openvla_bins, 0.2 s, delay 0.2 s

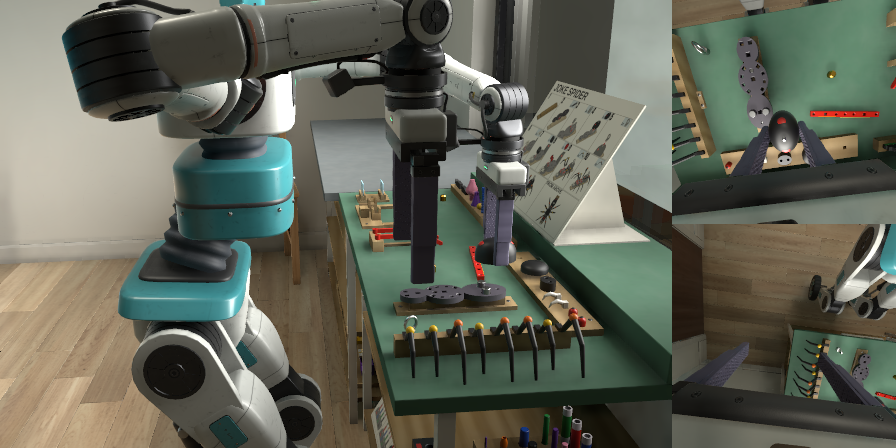R 88 29 776, 2 95 31, -5 -31 95, 128. L 278 48 1164, 2 95 32, -6 -32 95, 53. Base. Camera 497, -2 -95 -31

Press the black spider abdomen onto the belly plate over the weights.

128 128 128 128 128 128 255 124 136 123 128 128 128 86 128 128 128
